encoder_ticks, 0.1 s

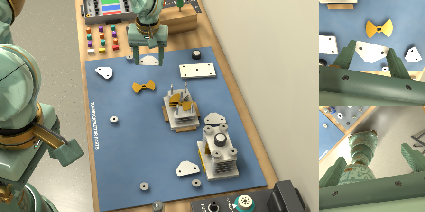R joints 137 46 -102 106 -101 127 -166, 384 -221 1308, 0 0 -100, 0 -100 0, 110. L joints 64 90 -82 116 105 -84 -25, 325 454 970, 0 0 -100, -97 -24 0, 61. Torso joints 407. Base. Camera 663 -512 1864, -20 65 -73, 95 30 0
3607,2577,890,3249,896,3491,163,110,2780,3073,1119,3366,3239,1094,1766,61,407,0,0,2048

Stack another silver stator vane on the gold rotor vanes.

3606,2578,890,3250,896,3489,165,110,2874,2962,1096,3336,3283,991,1923,51,408,0,0,2048
